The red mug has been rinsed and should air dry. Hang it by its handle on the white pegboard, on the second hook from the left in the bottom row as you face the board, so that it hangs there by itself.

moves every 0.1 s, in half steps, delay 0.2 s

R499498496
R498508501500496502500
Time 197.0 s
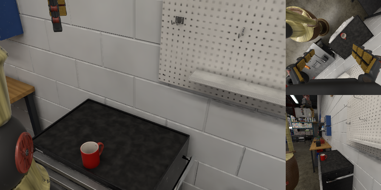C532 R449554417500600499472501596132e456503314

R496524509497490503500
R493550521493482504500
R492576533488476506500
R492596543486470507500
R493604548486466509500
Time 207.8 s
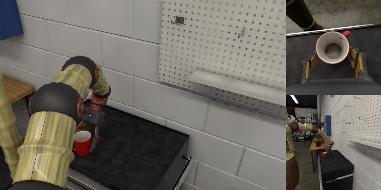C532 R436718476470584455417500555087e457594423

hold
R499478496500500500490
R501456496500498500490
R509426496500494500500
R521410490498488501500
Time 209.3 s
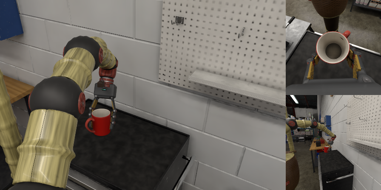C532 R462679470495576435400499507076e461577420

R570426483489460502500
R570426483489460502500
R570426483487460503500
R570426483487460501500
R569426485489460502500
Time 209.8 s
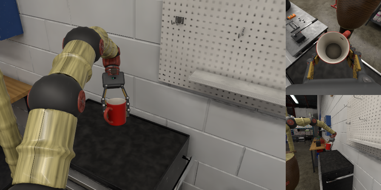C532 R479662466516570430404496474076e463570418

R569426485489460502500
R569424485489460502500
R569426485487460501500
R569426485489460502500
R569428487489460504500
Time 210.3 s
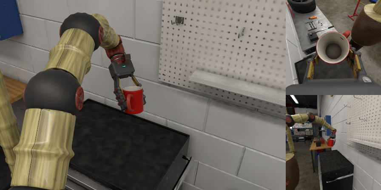C532 R497645463537565433418489444076e464559412

R569424487489460502500
R569426487489462502500
R569424487489462502500
R569426487489460502500
R568424489489460502500
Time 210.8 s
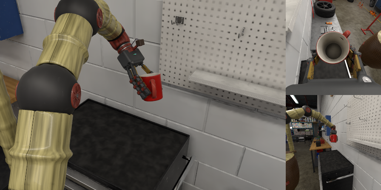C532 R515629461556560444441481421076e465546403

R569426487489460502500
R570424490489460502500
R568426489489460502500
R568424489489462502500
R568426489489462502500
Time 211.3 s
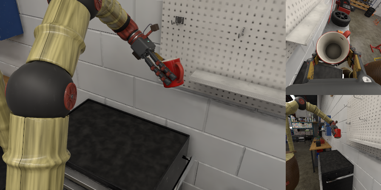C532 R533612459571558460472472408076e467532390

R568424489491460504500
R568424489491460504500
R569422487491460502500
R566426489489462502500
R564428490489462502500
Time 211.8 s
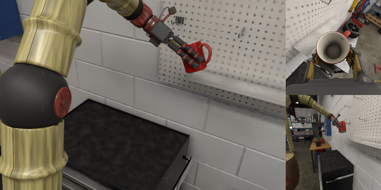C532 R550595457579558481504463407076e470520374

R560432491491464502500
R549442491494472501500
R535456492496480501500
R517474496498488500500
hold
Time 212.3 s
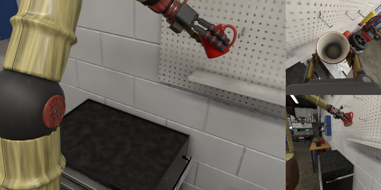C532 R565580455581559499531457415076e472512360

hold
hold
hold
hold
R499494494
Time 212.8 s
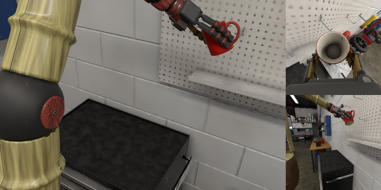C532 R567579455581559502534456417076e473511358

R498494491
R497494493
hold
hold
R508504508499500498500
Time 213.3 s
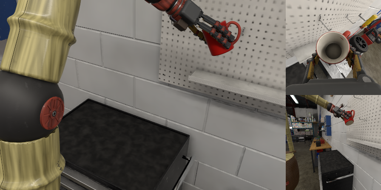C532 R567578454581559502534457417076e472511357

R518514521499498494500
R531528536500498492500
R535532543502498492500
R533524543502498492500
R526512537
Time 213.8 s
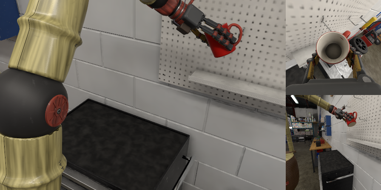C532 R571583460583556502533455417076e475514362

R518502529
R513498522
R510506517499498496500
R511514515498498491500
R509518512497500487500
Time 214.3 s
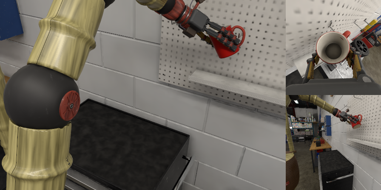C532 R578587469584554503533454417076e479520372

R511516507496500483500
R512514501494500474500
R515514495491502467500
R516514493490502465500
R518512494490502463500
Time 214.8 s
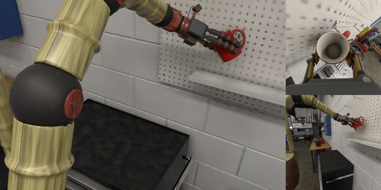C532 R581592472591541501525446420076e481525378

R520512492490502463500
R520512492490504463500
R516508493491504467500
R512508494494502474500
R508504494496500481500
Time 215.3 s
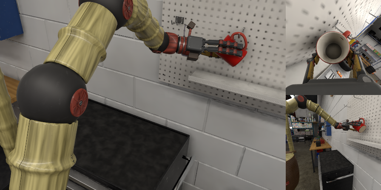C532 R587596471599511497504435425076e484534386

R504504493496500489500
R499504494497502495500
hold
hold
R497506495500500502521
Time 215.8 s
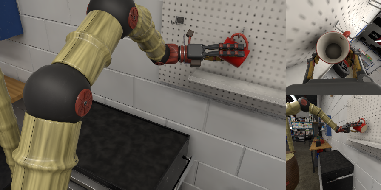C532 R589597471600497496495432427076e486541391

hold
hold
hold
hold
hold
hold
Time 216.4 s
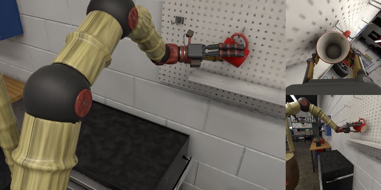C532 R589597471600498495495432427078e487541391

R495494495
R493494494
R482496496
R466496498
R443498499
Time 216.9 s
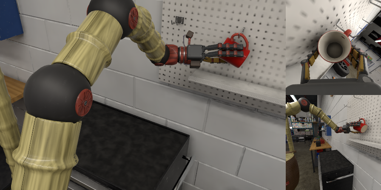C532 R589598471600498495495432427097e486541391

R425498495
R409500483
R404498473502500500528
R403498467
R409496467
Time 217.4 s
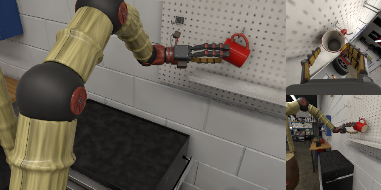C532 R574598471600498496496432427097e479538390

R426498473
R445498481
R472500489
R489498493
hold
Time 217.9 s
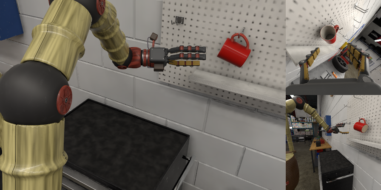C532 R554598464600498497496432426106e470533386

hold
hold
hold
hold
hold
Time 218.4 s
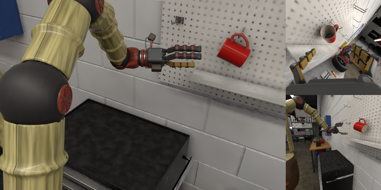C532 R553599464600498496496432427125e469533386

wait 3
R499496498
hold
R497496497
R497496497
hold
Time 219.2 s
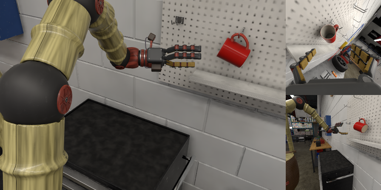C532 R553599464600498496496432427125e469533386

hold
hold
hold
hold
hold
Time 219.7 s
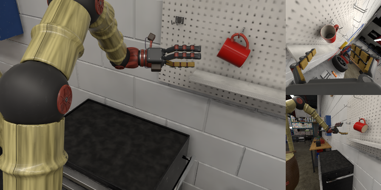C532 R553599464600498496496432427125e469533386

hold
hold
hold
hold
hold
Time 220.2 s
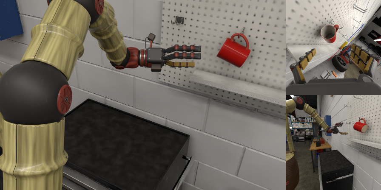C532 R553599464600498496496432427125e469533386

done
